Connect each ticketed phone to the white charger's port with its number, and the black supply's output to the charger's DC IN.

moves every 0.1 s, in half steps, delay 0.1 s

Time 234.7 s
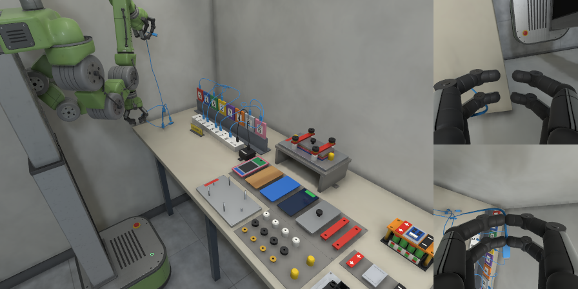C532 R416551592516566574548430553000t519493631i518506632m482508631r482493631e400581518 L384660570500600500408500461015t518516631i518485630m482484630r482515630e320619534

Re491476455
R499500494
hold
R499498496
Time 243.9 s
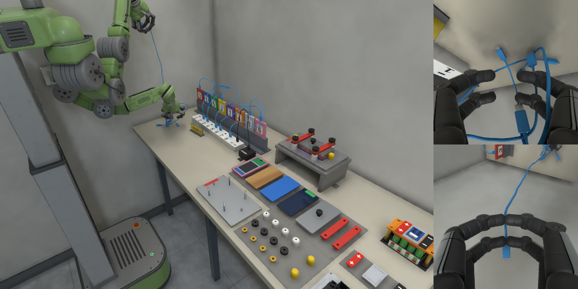C532 R410548609509580559433549444000t519493631i518506632m482508631r482493631e397553518 L429668602497582557400500494027t518522631i518478630m482478631r482522630e357624547

hold
hold
hold
hold
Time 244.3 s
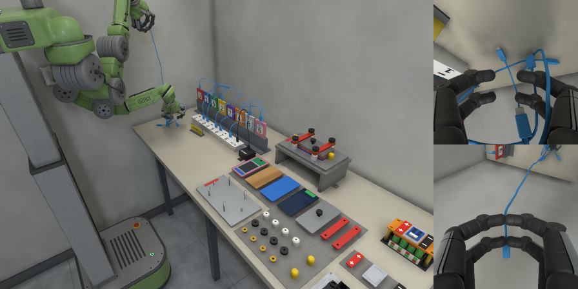C532 R411548608509580559433549444000t519493631i518506632m482508631r482493631e397552518 L429668602497582557400500495027t518522631i518478630m482478631r482522630e357625547

hold
hold
hold
hold
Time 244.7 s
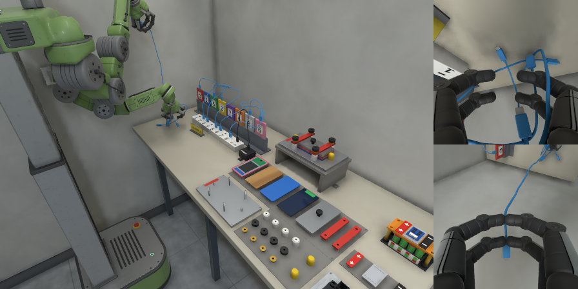C532 R410548608509580559433549444000t519493631i518506632m482508631r482493631e397552518 L429668602497582557400500495027t518522631i518478630m482478631r482522630e357625547

hold
L498498498t500505500i500495500m500495500r500505500
L496498497t500511501i500489501m500489501r500511501
L495498497t500514506i500484508m500484508r500516508
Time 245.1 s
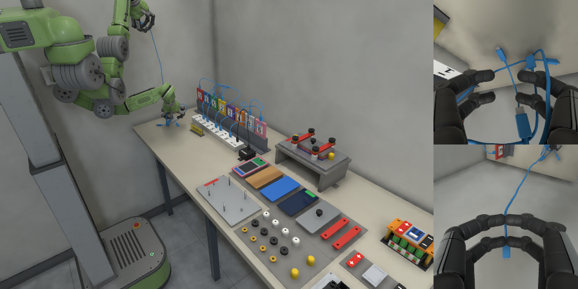C532 R411548608509580559433549444000t519493631i518506632m482508631r482493631e397552518 L429668602497582557400500495032t518524631i518476631m482476631r482524630e357625547

L495498497t500515513i500482516m500482516r500518516
L495498497t500514513i500486513m500486513r500514513
L495498497t500509509i500492508m500492508r500508508
L495498497
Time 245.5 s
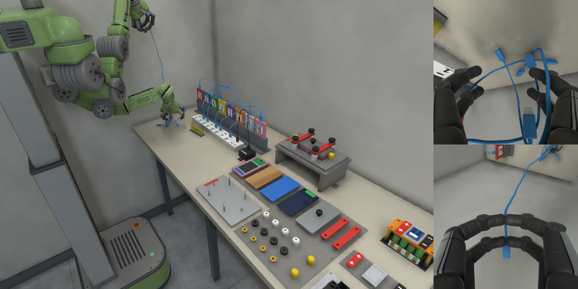C532 R410548608509580559433549444000t519493631i518506632m482508631r482493631e397552518 L428668602497582557400500495072t519543644i518455645m482455645r482545645e356625547

L495498497i500499501m500499501
L494498499t500501500
L494498499
L495498497
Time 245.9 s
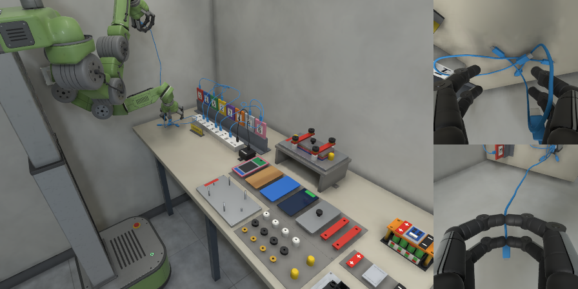C532 R411548608509580559433549444000t519493631i518506632m482508631r482493631e397552518 L427668602497582557400500495076t519546647i518454647m482454647r482546647e355625547

L495498497
L495498497
L495498497
L495498497
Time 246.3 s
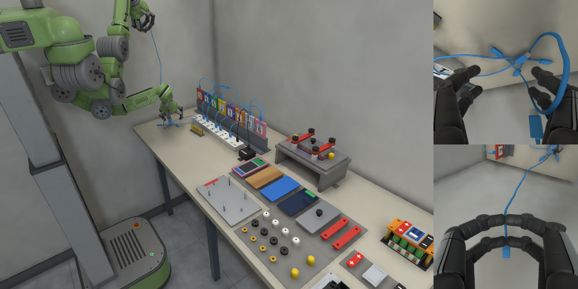C532 R411548608509580559433549444000t519493631i518506632m482508631r482493631e397552518 L426668602497582557400500495076t519546647i518454647m482454647r482546647e354625546

L495498497
L495496495
L496492491
L498482479
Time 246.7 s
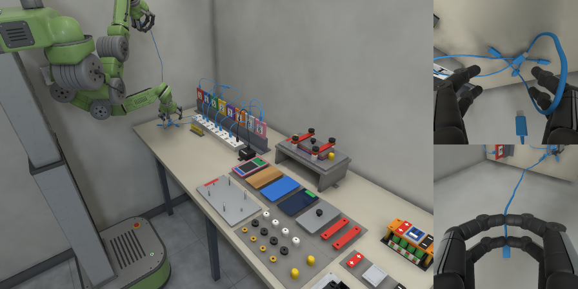C532 R410548608509580559433549444000t519493631i518506632m482508631r482493631e397552518 L425668602497582557400500495076t519546647i518454647m482454647r482546647e353625546

L498472469
L499468463
L502464462
L502466462
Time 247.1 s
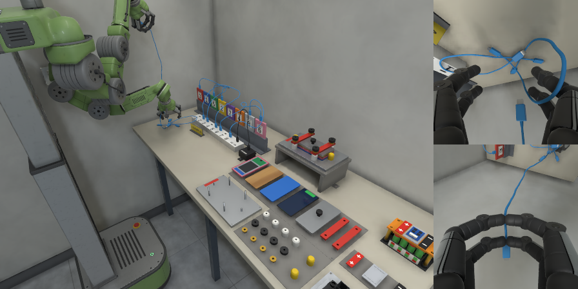C532 R410548608509580559433549444000t519493631i518506632m482508631r482493631e397552518 L425662596497582557400501495076t519546647i518454647m482454647r482546647e352624545

L502466460
L503466456
L502466447
L502470439
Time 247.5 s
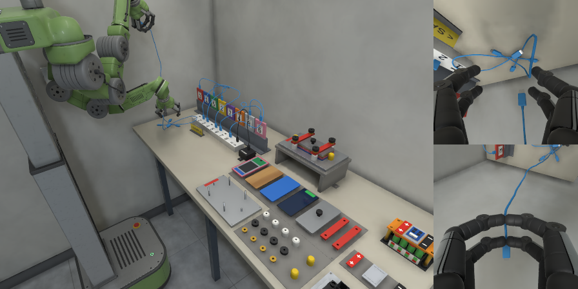C532 R411548608509580559433549444000t519493631i518506632m482508631r482493631e397552518 L425656588497582557400501495076t519546647i518454647m482454647r482546647e352622543

L503470435
L503476444
L502482458
R500498498 L501490476
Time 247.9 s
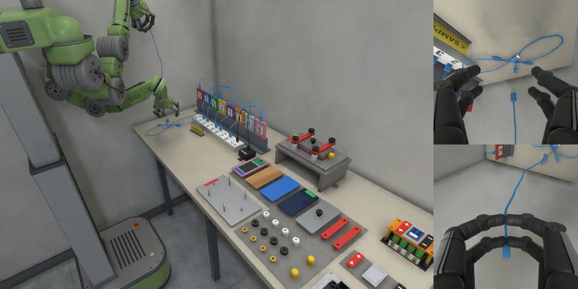C532 R410548608509580559433549444000t519493631i518506632m482508631r482493631e397552518 L426650576497582557400501495076t519546647i518454647m482454647r482546647e353619541

hold
hold
hold
hold
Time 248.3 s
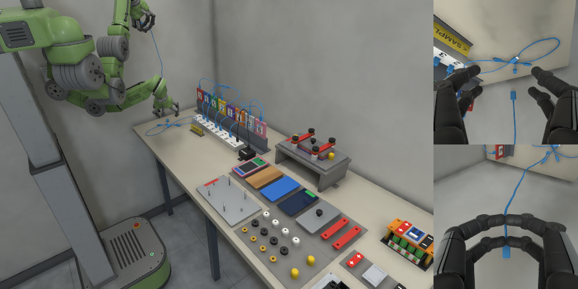C532 R411548609509580559433549444000t519493631i518506632m482508631r482493631e397552518 L426649574497582557400500495076t519546647i518454647m482454647r482546647e353618540

hold
hold
hold
hold
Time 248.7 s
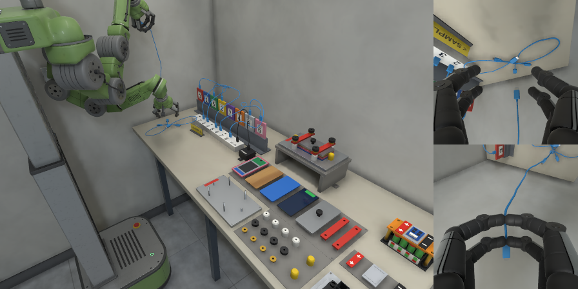C532 R411548608509580559433549444000t519493631i518506632m482508631r482493631e397552518 L426649574497582557400500495076t519546647i518454647m482454647r482546647e353618540

hold
hold
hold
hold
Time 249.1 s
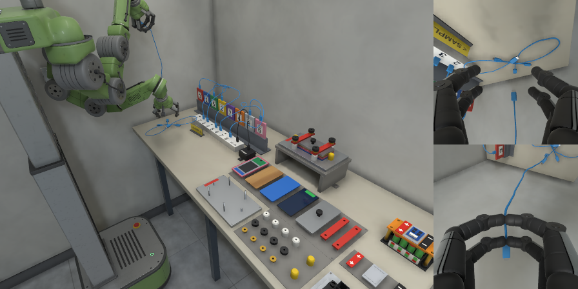C532 R411548609509580559433549444000t519493631i518506632m482508631r482493631e397552518 L426649574497582557400500495076t519546647i518454647m482454647r482546647e353618540

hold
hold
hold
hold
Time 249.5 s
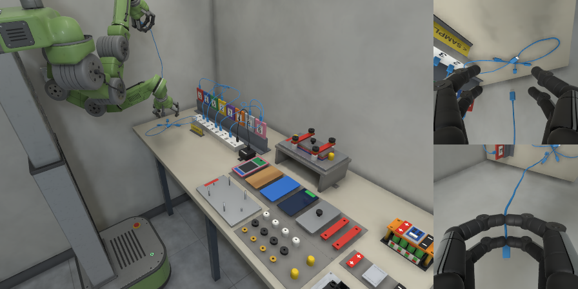C532 R411548609509580559433549444000t519493631i518506632m482508631r482493631e397552518 L426649574497582557400500495076t519546647i518454647m482454647r482546647e353618540

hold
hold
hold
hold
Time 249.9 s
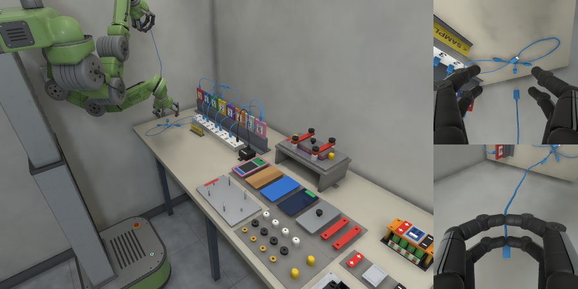C532 R411548609509580559433549444000t519493631i518506632m482508631r482493631e397552518 L426649574497582557400500495076t519546647i518454647m482454647r482546647e353618540

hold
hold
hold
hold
